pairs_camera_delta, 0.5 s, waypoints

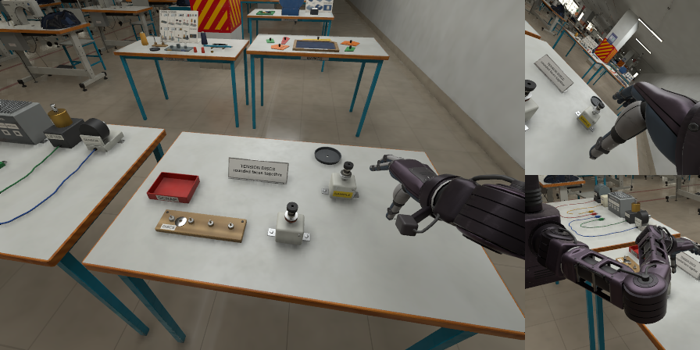R 235 30 459, -4 40 92, -8 -92 39, 81, tips 13 -10 103, 18 89 104, 3 90 105, -11 90 102, -24 88 86. Base. Camera 545, 0 -74 -67

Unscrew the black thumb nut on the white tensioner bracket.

position x=+1 y=+0 z=+1 rotation rx=+0.1 ry=+0.0 rz=+0.0 thumb thumb_x=+0 thumb_y=+0 thumb_z=+0 index index_x=+0 index_y=+0 index_z=+0 middle middle_x=+0 middle_y=+0 middle_z=+0 ring ring_x=+0 ring_y=+0 ring_z=+0 little little_x=+0 little_y=+0 little_z=+0 | base forward=+37 left=+108 turn_left=+0.1
